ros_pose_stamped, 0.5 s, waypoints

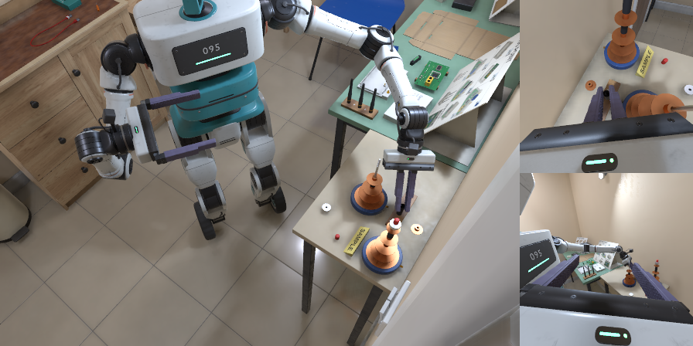R 368 -91 396, 3 100 -7, 97 -5 -24, 128. L 619 373 57, 53 -27 -81, -45 -90 0, 14. Base. Camera 1034 -142 1074, -56 14 -82, 36 93 -8
right_pose: {position: {x: 0.3677, y: -0.0908, z: 0.3955}, orientation: {x: -0.583, y: -0.442, z: -0.428, w: 0.531}}
right_gripper: {position: 0.1280}
left_pose: {position: {x: 0.6193, y: 0.3731, z: 0.0570}, orientation: {x: 0.925, y: -0.217, z: 0.304, w: 0.072}}
left_gripper: {position: 0.0144}
base: {forward: 0.0000, left: 0.0000, turn_left: 0.000}

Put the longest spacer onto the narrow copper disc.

right_pose: {position: {x: 0.3676, y: -0.0909, z: 0.3956}, orientation: {x: -0.583, y: -0.441, z: -0.429, w: 0.531}}
left_pose: {position: {x: 0.5999, y: 0.3551, z: 0.2168}, orientation: {x: 0.943, y: -0.120, z: 0.309, w: 0.041}}
left_gripper: {position: 0.0001}
